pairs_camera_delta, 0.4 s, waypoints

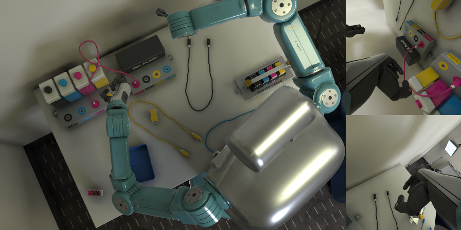R 77 -295 1240, -7 20 98, 76 -62 18, 10, tips 18 29 106, 18 65 107, 6 43 75. L -227 -103 1265, -68 -37 63, -65 70 -29, 11, tips 17 -29 106, 18 -66 108, 7 -43 74. Base. Camera 1407, 0 -18 -98

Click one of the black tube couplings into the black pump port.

R: position x=-4 y=+15 z=+97 rotation rx=+14.3 ry=+2.4 rz=+21.2 grip=-1 thumb thumb_x=+0 thumb_y=-1 thumb_z=+0 index index_x=+0 index_y=+0 index_z=+0 middle middle_x=+0 middle_y=-1 middle_z=+0 | L: position x=-15 y=-1 z=-9 rotation rx=-0.8 ry=-1.4 rz=-7.9 grip=+1 thumb thumb_x=+0 thumb_y=+0 thumb_z=+0 index index_x=+0 index_y=-1 index_z=+0 middle middle_x=+0 middle_y=-1 middle_z=+0
